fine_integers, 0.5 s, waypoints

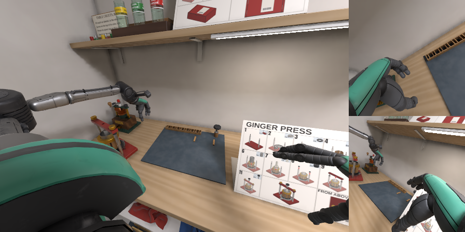R 374 1 272, -4 64 -77, 49 68 54, 96, tips 15 -12 123, 21 106 124, 4 106 125, -13 107 122, -28 104 102. L 384 637 199, 0 1 -100, -84 -54 0, 55, tips 15 -12 124, 24 -82 125, 6 -82 125, -10 -41 66, -21 -39 59. Base. Head 46 26. Camera 98 66 526, 59 64 -48, 71 -70 -5
37437,57,27166,-6857,-26825,-9559,9600,1495,-1204,12306,2111,10566,12424,395,10634,12532,-1254,10670,12162,-2815,10436,10222,38401,63664,19897,-27540,15016,111,5495,1508,-1181,12419,2373,-8170,12534,611,-8181,12538,-1029,-4052,6607,-2140,-3904,5948,0,0,0,7990,4518

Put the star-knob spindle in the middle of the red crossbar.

37437,64,27166,-6855,-26818,-9562,9600,1492,-1200,12307,2112,10562,12425,393,10631,12533,-1256,10666,12164,-2816,10434,10224,53209,50434,16657,-27363,15333,70,5500,1534,-1204,12422,2364,-8106,12537,605,-8118,12539,-1032,-4059,6570,-2102,-3907,5947,7,-5,-1,7967,4503
